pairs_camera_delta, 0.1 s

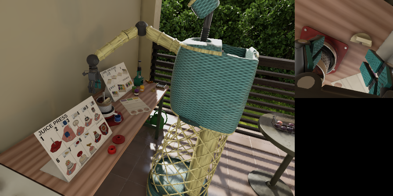R -411 -70 1323, -7 88 46, 21 -44 87, 86. Base. Camera 774, 8 -88 -47

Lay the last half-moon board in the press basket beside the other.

position x=-12 y=+6 z=+56 rotation rx=+0.3 ry=-2.4 rz=-0.7 | base forward=+0 left=+0 turn_left=+0.0
